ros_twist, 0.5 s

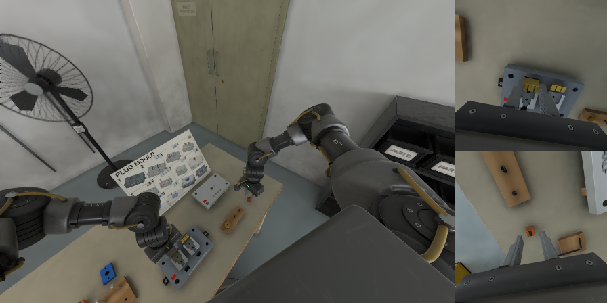R 442 -327 58, 0 0 -100, 97 26 0, 34. L 370 88 78, 0 0 -100, 41 -91 0, 31. Base. Camera 124 -37 770, 65 -33 -69, -45 -89 0

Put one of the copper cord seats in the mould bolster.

right_twist: {linear: {x: -0.002, y: 0.001, z: -0.021}, angular: {x: 0.00, y: 0.00, z: 0.03}}
right_gripper: {position: 0.034}
left_twist: {linear: {x: 0.001, y: 0.001, z: -0.012}, angular: {x: 0.00, y: 0.00, z: 0.00}}
left_gripper: {position: 0.000}
cmd_vel: {linear: {x: 0.000, y: 0.000}, angular: {z: 0.000}}
